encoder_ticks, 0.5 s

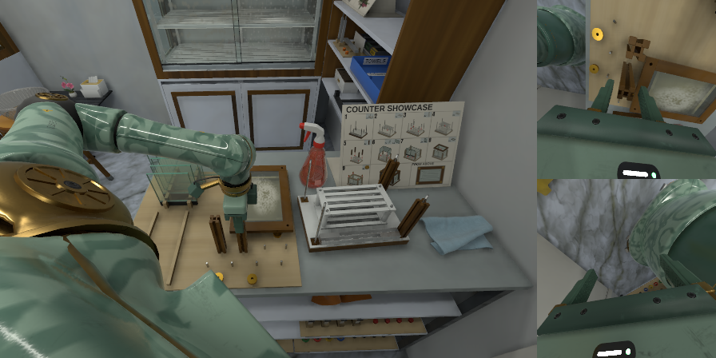R joints -38 9 -10 75 10 -39 5, -9 -254 641, 1 0 -100, -32 95 -1, 110. L joints 40 80 -63 127 96 -91 30, 297 357 1015, -1 0 -100, 71 71 -1, 44. Torso joints 478. Base. Camera 86 57 1518, 51 49 -71, 69 -72 0
1614,2149,1932,2902,2157,1607,2104,110,2506,2956,1331,3494,3138,1011,2387,44,478,0,0,2048

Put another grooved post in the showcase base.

1614,2149,1932,2902,2157,1607,2104,110,2478,2940,1317,3472,3088,1049,2374,44,478,0,0,2048
